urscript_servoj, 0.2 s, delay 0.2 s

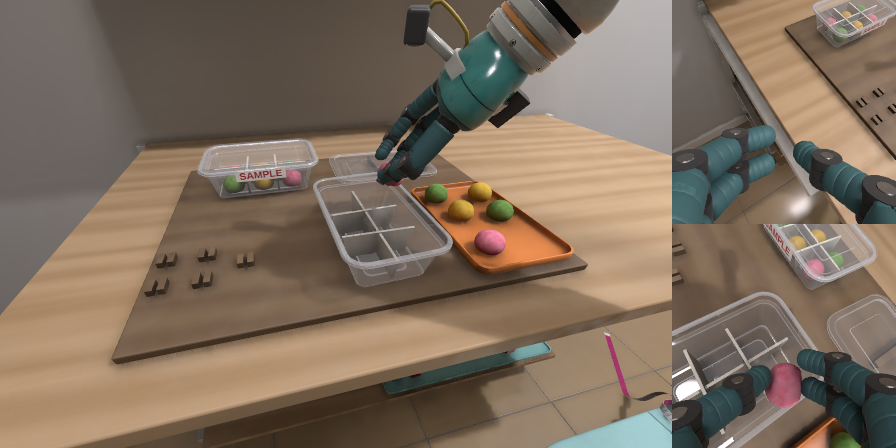R joints 37 52 -23 122 57 -75 80, 475 -160 95, 43 41 -80, 84 -50 20, 19, tips 0 -18 145, 12 18 147, -12 19 147. L joints 52 109 -54 132 -96 27 -76, 433 302 172, 54 -37 -75, -57 -82 -1, 12, tips 0 15 146, 12 -14 147, -12 -14 147. Torso joints 467. Base. Head -14 36. Camera 192 -22 231, 78 -20 -59, -25 -97 0
servoj([0.6509, 0.9128, -0.4057, 2.1347, 0.9963, -1.3003, 1.3959]) # right
rq_move(217) # right
set_thumb([0.000, -0.018, 0.145]) # right
set_index([0.012, 0.018, 0.147]) # right
set_middle([-0.012, 0.019, 0.147]) # right
servoj([0.9129, 1.9023, -0.9445, 2.3044, -1.6780, 0.4724, -1.3222]) # left
rq_move(230) # left
set_thumb([0.000, 0.015, 0.146]) # left
set_index([0.012, -0.014, 0.147]) # left
set_middle([-0.012, -0.014, 0.147]) # left
set_torso([0.467])
set_base([0.000, 0.000, 0.0000])
set_head([-0.2493, 0.6298])

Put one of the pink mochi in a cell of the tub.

servoj([0.6773, 0.8619, -0.4575, 2.0680, 0.9711, -1.2725, 1.3475]) # right
rq_move(220) # right
set_thumb([0.000, -0.017, 0.146]) # right
set_index([0.012, 0.017, 0.147]) # right
set_middle([-0.012, 0.017, 0.147]) # right
servoj([0.9122, 1.9023, -0.9452, 2.3034, -1.6757, 0.4704, -1.3252]) # left
set_middle([-0.012, -0.013, 0.147]) # left
set_head([-0.2497, 0.6272])
